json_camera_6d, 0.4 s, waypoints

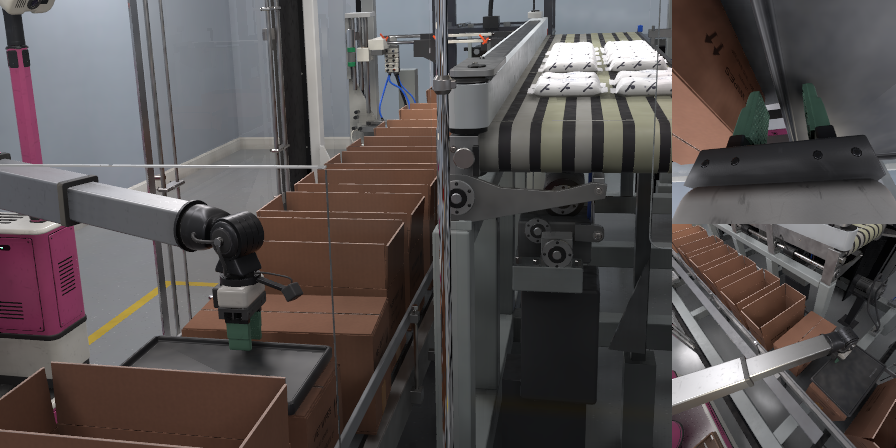R -157 196 1521, 5 97 25, -25 26 -93, 40. Camera 801, -5 -97 -26
{"arm": {"position": [-0.157, 0.196, 1.521], "rotation": [0.966, 0.018, -0.257, -0.252, 0.259, -0.932], "gripper": 0.040}}

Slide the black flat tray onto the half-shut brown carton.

{"arm": {"position": [-0.157, 0.199, 1.522], "rotation": [0.966, 0.017, -0.256, -0.252, 0.259, -0.932], "gripper": 0.000}}
